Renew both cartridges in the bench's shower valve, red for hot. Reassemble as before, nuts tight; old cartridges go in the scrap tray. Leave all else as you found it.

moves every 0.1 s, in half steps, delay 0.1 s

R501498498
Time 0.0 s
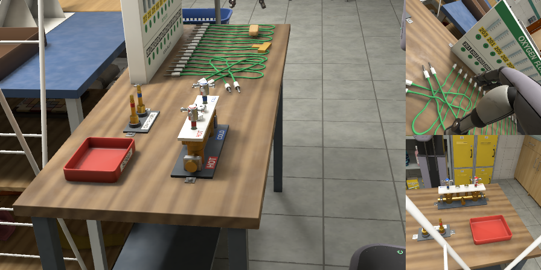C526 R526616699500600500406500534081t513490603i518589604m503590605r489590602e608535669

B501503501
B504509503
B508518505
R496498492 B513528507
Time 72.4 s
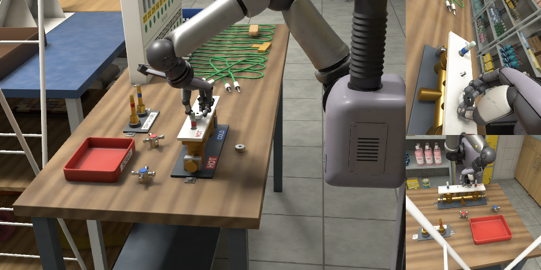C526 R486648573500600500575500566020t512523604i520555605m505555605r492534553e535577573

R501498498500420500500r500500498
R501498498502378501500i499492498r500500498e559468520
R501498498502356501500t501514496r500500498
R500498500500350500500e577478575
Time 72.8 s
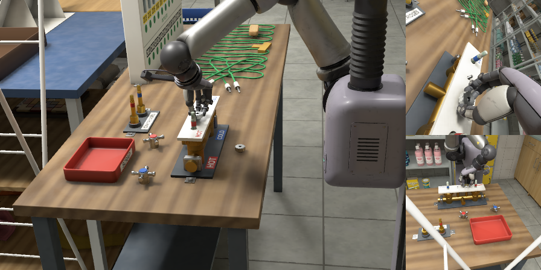C526 R486648573500600500527500596019t514523604i520555605m505554605r492534551e543573576

R501500498498348499500t500514496m500494498r500500498e565508633
R501500498498348499500e545556690
R500498497499348502500e538600715
R498498499499348502500t499513497r500501499e546620693
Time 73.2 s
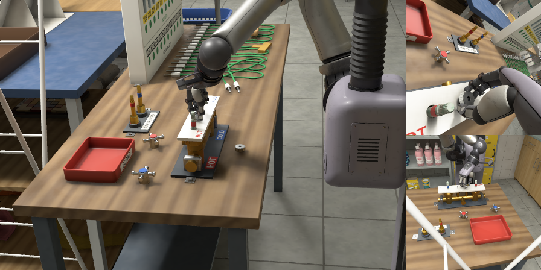C526 R486648573501600500441501580019t514524604i521555606m505554605r492534549e553579603

R500498497499350502500e551636665
R500498497499352502500
R501500498499356502500e549624597
R501500498500362503500r500501499
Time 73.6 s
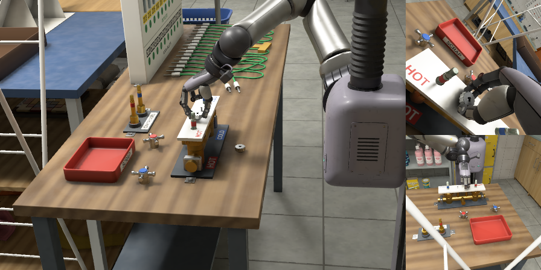C526 R486648573501600499401501516019t512523604i521554605m505555605r492535548e559595623

R501500498500368503500
R501500498502370501500
R498500499500368500500
R498498499500364500500
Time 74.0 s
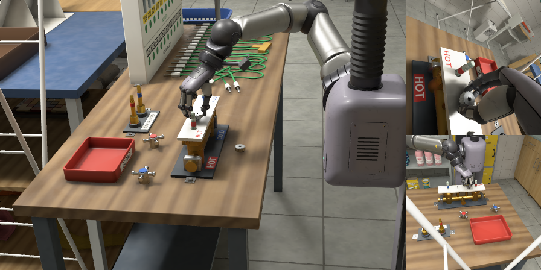C526 R486648573501600500425501434019t512523604i521554605m505555605r492536547e562611632

R500498497499358502500
R501498498499352502500
R501500498499348502500e399498459
R500498497497346500500
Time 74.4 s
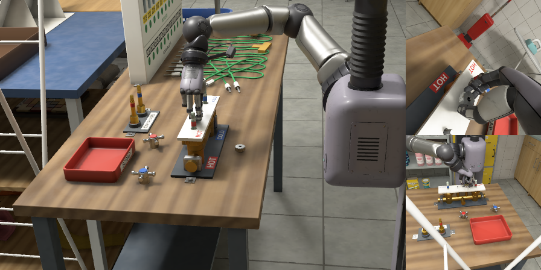C526 R486648573501600501488501401019t513524604i521555606m505555605r492536547e553611630

R500494497497346500500
R501490498497350500500
R502490497500388500500
R502492497500438500500
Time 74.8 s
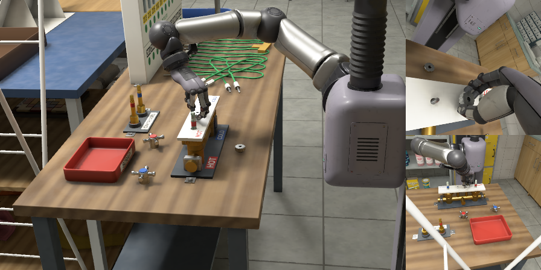C526 R486647573500600499570500428019t513523604i521555606m505555605r492536547e535610620

hold
hold
hold
R500488497
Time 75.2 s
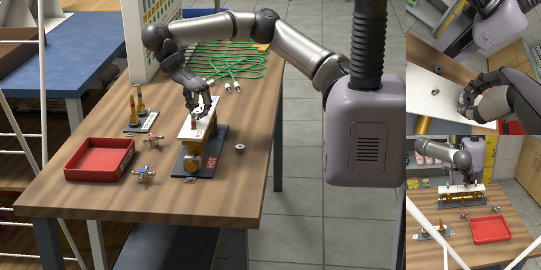C526 R486647573500600499581499441019t513523604i521555606m505555605r492536547e531609616

R501478498
R506474502500504500500
R515476506500514500500
R533484519500534500500e547506541
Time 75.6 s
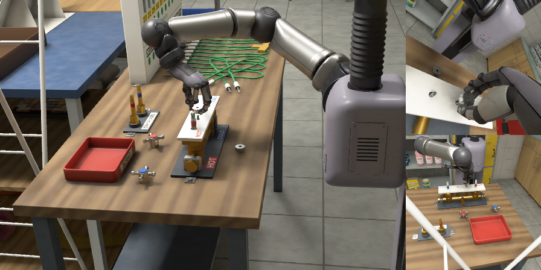C526 R486644573500600500580500440019t513523604i521555606m505555605r492536547e531608615

R555492533502556501500e582516567
R581504551502586501500
R601516565500606500500
R610540570498614499500
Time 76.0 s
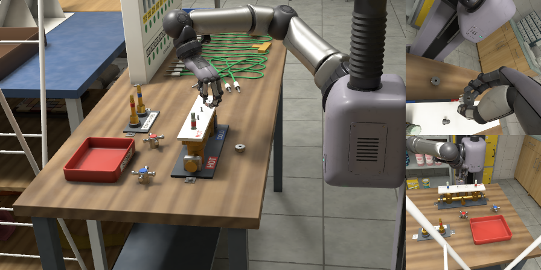C526 R496643580499600501554501416019t513523604i521555606m505555605r492536547e543610625

R605564563498610499500
R585588549498590499500
R561600534498568499500t502514496m500494498r500501499
R538604520500540497500
